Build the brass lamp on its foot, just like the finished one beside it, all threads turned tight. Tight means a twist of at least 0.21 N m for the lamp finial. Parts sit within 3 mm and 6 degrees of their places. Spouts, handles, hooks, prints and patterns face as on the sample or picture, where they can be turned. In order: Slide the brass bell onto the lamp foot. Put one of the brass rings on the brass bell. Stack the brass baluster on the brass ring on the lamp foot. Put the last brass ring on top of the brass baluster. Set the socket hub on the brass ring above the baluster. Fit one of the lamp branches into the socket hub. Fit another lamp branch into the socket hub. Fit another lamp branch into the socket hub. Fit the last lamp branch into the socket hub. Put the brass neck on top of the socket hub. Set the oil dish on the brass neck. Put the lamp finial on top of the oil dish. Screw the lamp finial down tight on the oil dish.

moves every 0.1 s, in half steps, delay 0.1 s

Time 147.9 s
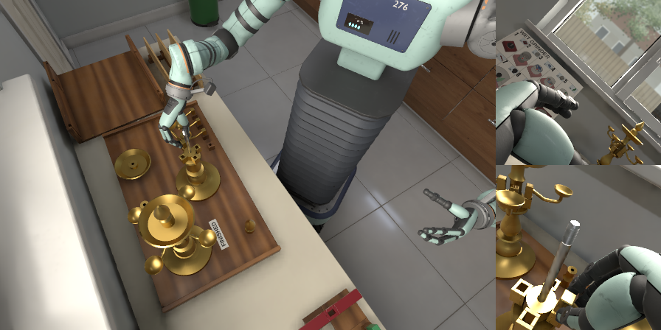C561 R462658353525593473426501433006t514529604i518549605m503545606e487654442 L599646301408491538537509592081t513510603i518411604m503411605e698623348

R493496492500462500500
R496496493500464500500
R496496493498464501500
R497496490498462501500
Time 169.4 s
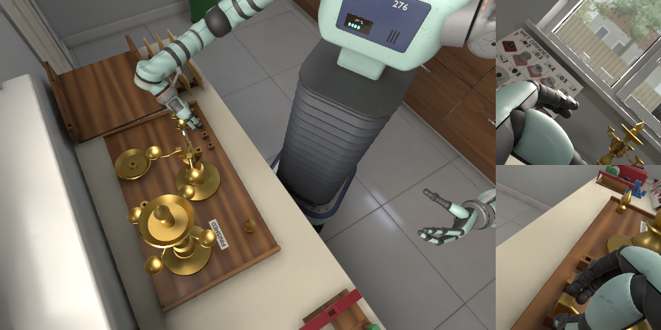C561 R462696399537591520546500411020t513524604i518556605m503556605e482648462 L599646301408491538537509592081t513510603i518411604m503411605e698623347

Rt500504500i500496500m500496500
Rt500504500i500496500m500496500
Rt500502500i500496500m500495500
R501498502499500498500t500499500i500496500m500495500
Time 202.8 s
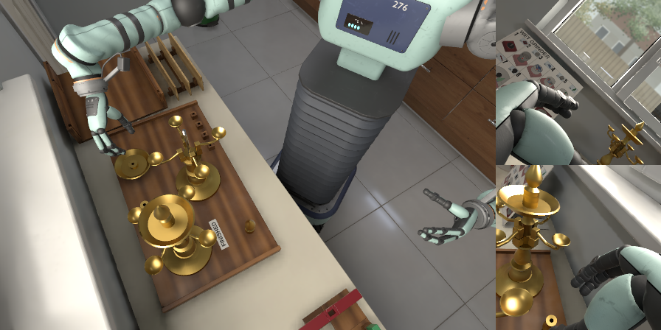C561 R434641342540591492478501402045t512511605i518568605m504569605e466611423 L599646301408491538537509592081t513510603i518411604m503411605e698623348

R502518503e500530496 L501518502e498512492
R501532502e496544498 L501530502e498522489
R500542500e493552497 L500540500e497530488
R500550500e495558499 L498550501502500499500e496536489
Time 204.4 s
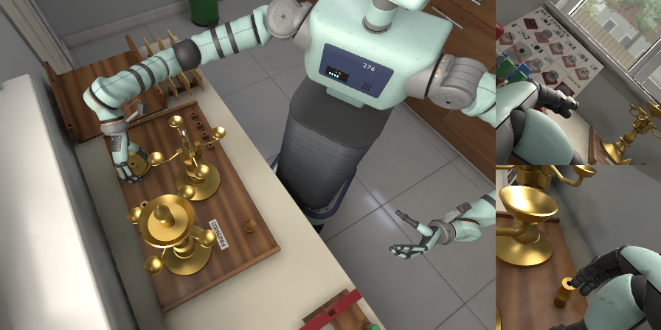C561 R434676342540591493478502402045t512511605i518568605m504569605e458655427 L599681301408491538537508592081t513510603i518411604m503411605e697649340

R502524503497500499500e484542508 L501526502498500501500e495522484
R504510502e485530507 L501514502e496512486
R502496503498500501500e492510502 L502500503e498502492
Re499498498 Le498502497
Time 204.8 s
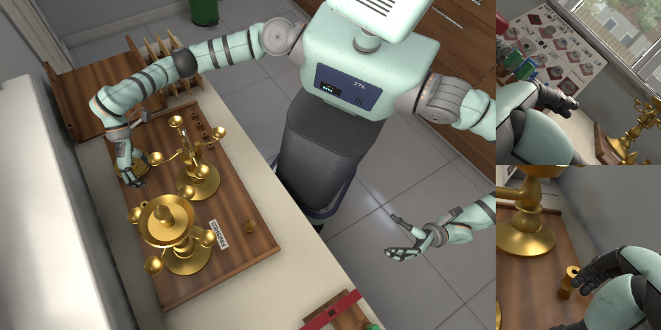C561 R434681341541591492478501402045t512511605i518568605m504569605e455661429 L599687301408492538537509592081t513510603i518411604m503411605e696651337

hold
hold
hold
R499498482
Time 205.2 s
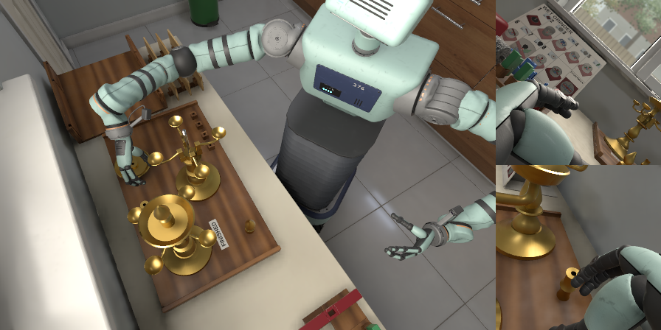C561 R434680342540591491478500402045t512511605i518568605m504569605e454661430 L599686301408491538537509592081t513510603i518411604m503411605e696650337

R495494464 L501498502
R491496442
R490502429
R495512433
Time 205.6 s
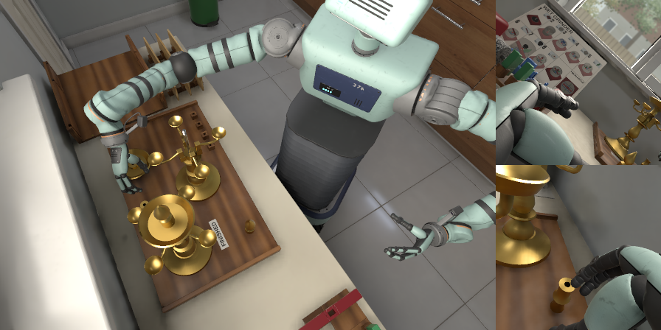C561 R432680332541591492478501402045t512511605i518568605m504569605e456659416 L599686301408491538537509592081t513510603i518411604m503411605e696650337

R500522449
R501528471
R504528491
R503516501498500501500
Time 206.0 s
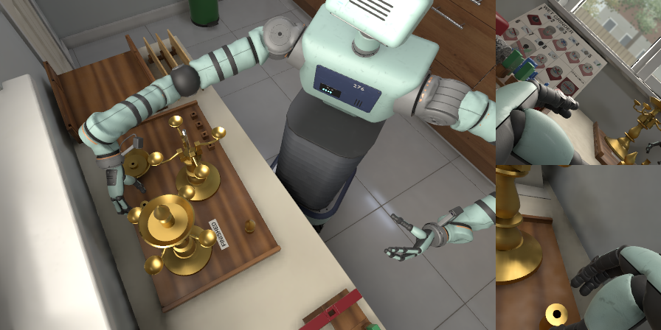C561 R431685322540591492478501402045t512511605i518568605m504569605e459659408 L599686301408491538537509592081t513510603i518411604m503411605e696650337

R502504503
hold
hold
R504506502t500504500i500497500m500497500
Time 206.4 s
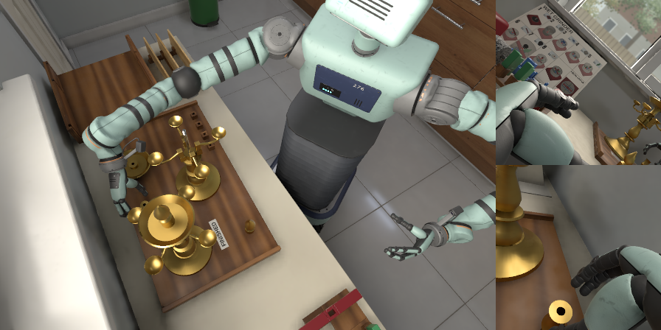C561 R432687322540591491478500402045t512511605i518568605m504569605e459660408 L599686301408491538537509592081t513510603i518411604m503411605e696650337

R505516501t500507500i500495500m500495500
R505518501
R505514501t500505500i500495500m500495500
R504512502t500505500i500495500m500495500
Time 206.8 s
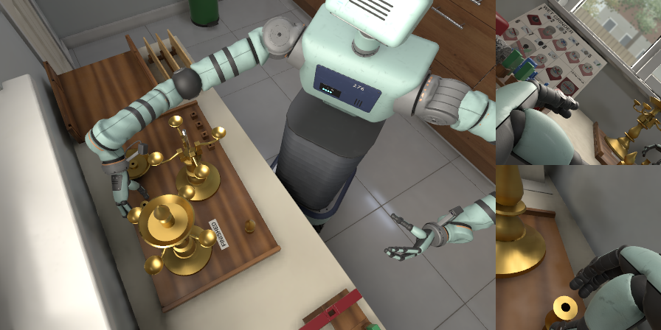C561 R433691322540591491478500402035t512516605i517564606m504564605e460662408 L599686301408491538537509592081t513510603i518411604m503411605e696650337

R504510502i500494500m500495500
Rt500505500i500494500m500495500
Rt500505500i500494500m500495500
Rt500505500i500494500m500495500
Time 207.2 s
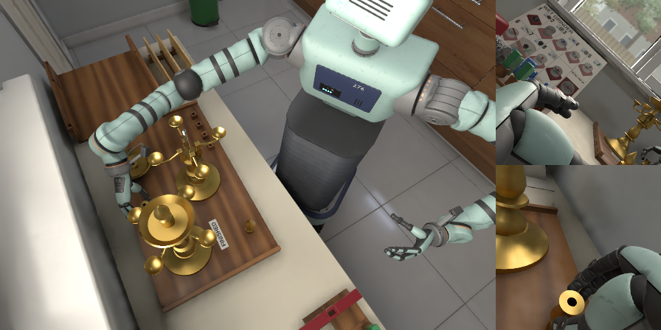C561 R433693322540591491478500402024t513521605i517557606m504558605e460663409 L599686301408491538537509592081t513510603i518411604m503411605e696650337

Rt500505500i500494500m500495500
Rt500506500i500494500m500495500
Rt500500499i500499499m500495500
Rt500500499m500495500
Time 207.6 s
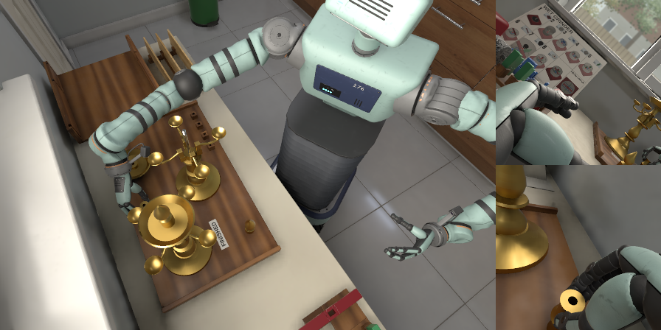C561 R433692322540591491478500402015t512524605i518552606m504553605e460663409 L599686301408491538537509592081t513510603i518411604m503411605e696650337

Rt501507498i500494498m500500499
Rt501515497i500491498m500499499
Rt501516496i500491498
Rm500497499
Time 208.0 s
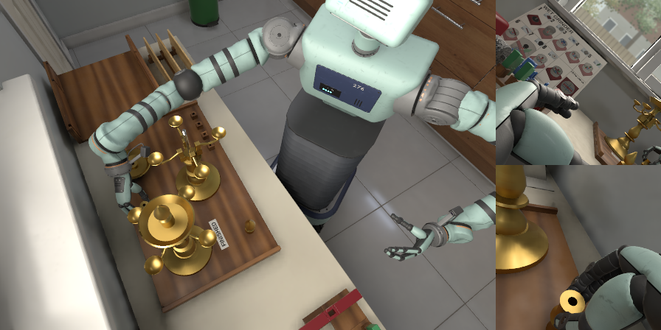C561 R433692322540591491478500402013t512526605i518551606m504552605e460663409 L599686301408491538537509592081t513510603i518411604m503411605e696650337

Ri499490497
R501494502m500496498
R501478502501502502500t503513496
R502454503i499489496
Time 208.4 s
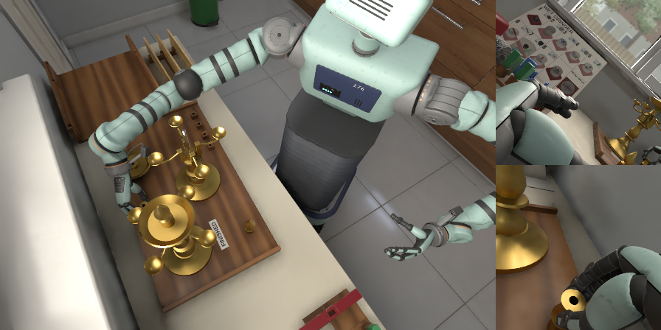C561 R433692322540591491478500402013t511526605i518551606m503552605e459663409 L599687301408491538537509592081t513510603i518411604m503411605e696650337

R503424505498506501500t503514496
R506402506498512501500
R510392508501516502500t503516495i499488496
R513390511501520502500m500496499
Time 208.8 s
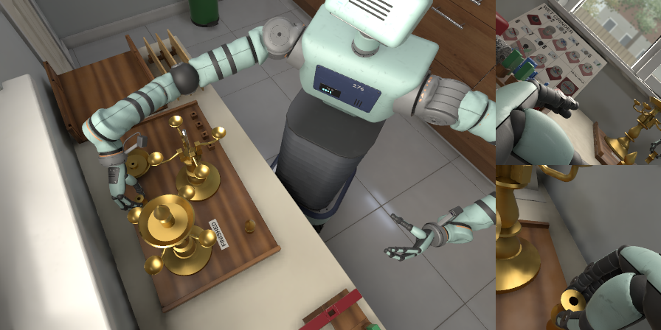C561 R434675322538592489472500404012t512526605i518551606m503552605e457655412 L599686301408491538537509592081t513510603i518411604m503411605e696650337

R518388515500522500500
R522390517500524500500
R529394522501528502500
R535396528501530502500
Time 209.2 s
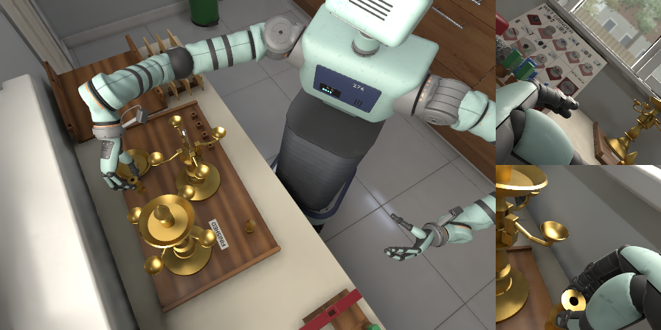C561 R437654325535592483457500410012t512526605i519551606m503551605e454646415 L599686301408491538537509592081t513510603i518411604m503411605e696650337

R540400532501532502500i498487495
R546404538501534502500
R552410544501534502500
R558418549503536501500
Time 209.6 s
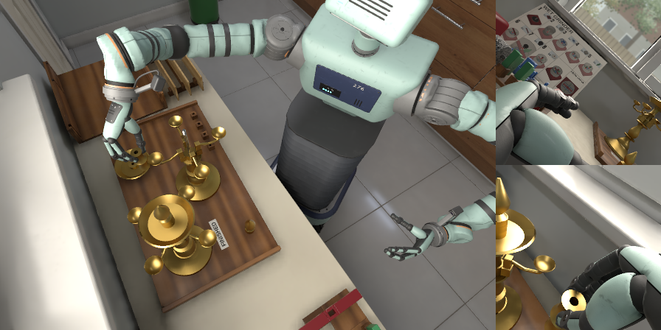C561 R447631332526593476434499425012t512526605i518551606m503551605e453630423 L599686301408491538537509592081t513510603i518411604m503411605e696650337

R568432555503536501500
R572448557503534501500
R562474554503530501500
R550500545503522501500
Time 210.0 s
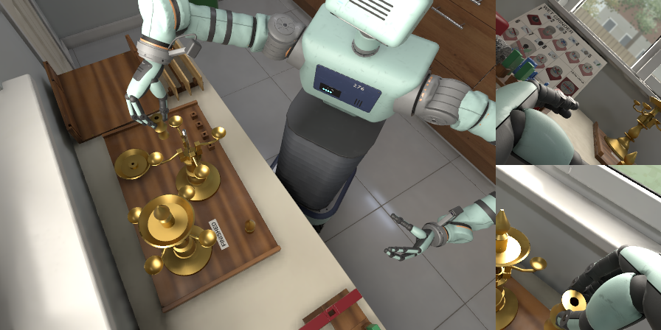C561 R459619342519594471418499443012t512526605i518551606m503551605e455620428 L599686301408491538537509592081t513510603i518411604m503411605e696650337

R531520528503514498500
R512528512503508498500
R504520502
hold
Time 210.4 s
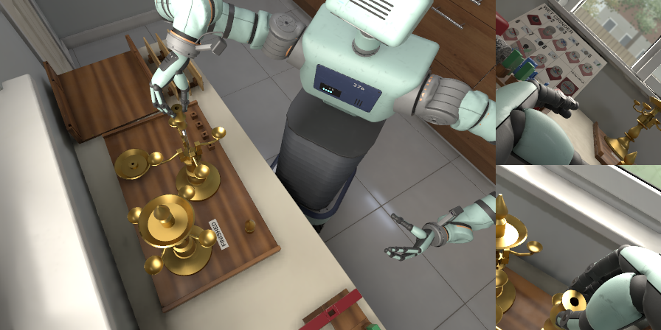C561 R466623348514595471411499454012t512526605i518551606m503551605e456617433 L599686301408491538537509592081t513510603i518411604m503411605e696650337

L502496503498500501500
hold
R500496504
R499498503
